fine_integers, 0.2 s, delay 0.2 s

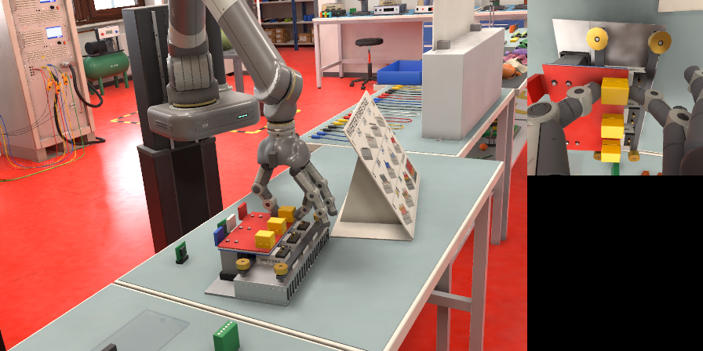R 583 -80 109, 0 0 -100, 85 53 0, 32, tips 0 -29 175, 30 94 176, 0 26 177, -30 95 176. Base. Camera 1519 -767 606, -78 53 -34, 58 81 -8
58322,-8049,10905,-15205,-27457,61,3241,0,-2947,17462,3034,9443,17636,0,2624,17744,-3034,9517,17579,0,0,0

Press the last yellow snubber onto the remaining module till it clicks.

58280,-8082,12289,-15199,-27453,73,3215,0,-2927,17365,3034,9472,17572,0,2621,17688,-3034,9495,17588,-1,0,0
